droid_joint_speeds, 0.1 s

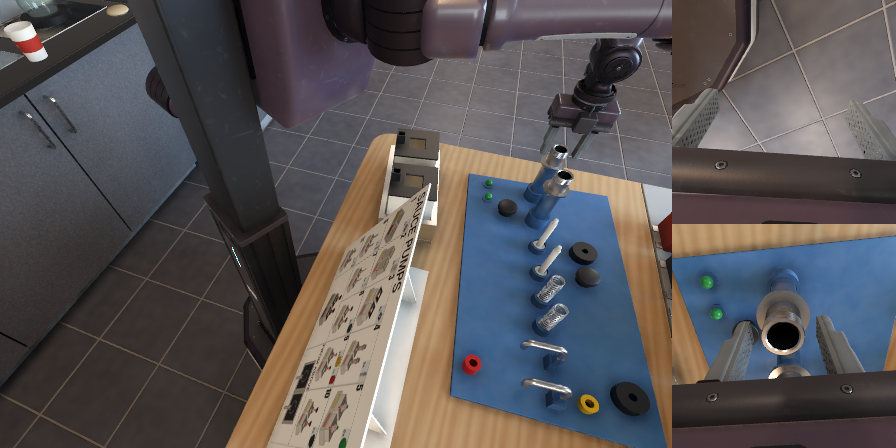R joints 99 54 -120 89 -68 6 -90, 499 -342 940, 0 0 -100, 56 -83 0, 54. L joints -38 4 16 68 -15 -31 -3, 60 330 544, 0 0 -100, 0 100 0, 110. Torso joints 811. Base. Camera -268 -519 1478, 38 50 -78, 77 -63 -3

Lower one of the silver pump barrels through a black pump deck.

[-0.10, -0.04, -0.02, -0.05, 0.10, -0.03, -0.01, 0.51, 0.00, 0.00, 0.00, 0.00, 0.00, 0.00, 0.00, 0.00, 0.000, 0.000, 0.000, 0.00]
